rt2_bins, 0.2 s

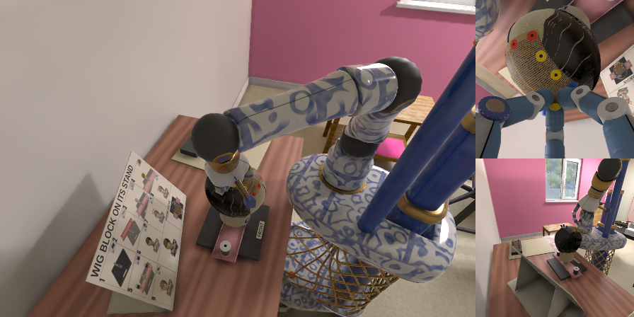R 280 359 340, 17 -42 -89, 83 55 -10, 5, tips 0 -10 146, 9 5 146, -10 6 146. Base. Camera 51 697 823, 37 -59 -71, -84 -55 2

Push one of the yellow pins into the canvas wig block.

0 127 129 125 127 128 130 230 128 128 128 128 128 128 128 128 128 128 128 128
